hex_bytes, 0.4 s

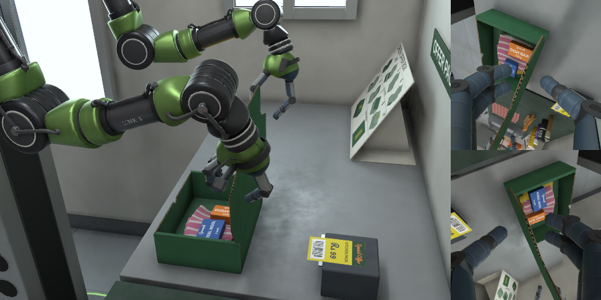R -4 468 723, -15 89 43, -88 -31 35, 44, tips 0 -31 145, 12 30 146, -12 30 146. L 85 467 1086, -33 89 -31, 94 32 -9, 34, tips 0 26 146, 12 -25 146, -12 -25 146. Base. Camera 724, -2 47 88, 100 5 0

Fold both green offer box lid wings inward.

8038018E3800800800B1780082C8078007CD8078007C68077F97FC8D7800800800BAC800800800800800800800800800800800800
